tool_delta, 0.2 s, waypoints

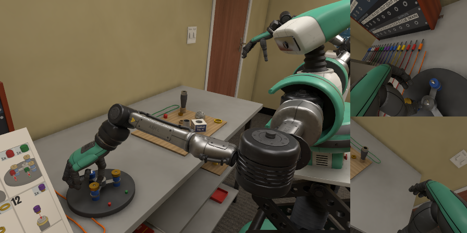R 422 196 1252, 0 100 0, -82 0 58, 96, tips 15 -12 123, 21 106 124, 4 106 125, -13 107 122, -28 104 102. L -216 430 517, 0 100 1, 97 0 23, 36, tips 15 -20 124, 23 -71 125, 6 -71 125, -10 -40 66, -22 -39 60. Base. Camera 496, 2 40 92, 100 -4 0

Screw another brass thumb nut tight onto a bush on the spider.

R500500500 L501502494499500502503t493503499i500499500m500499500r500500500l500500500 B500500500
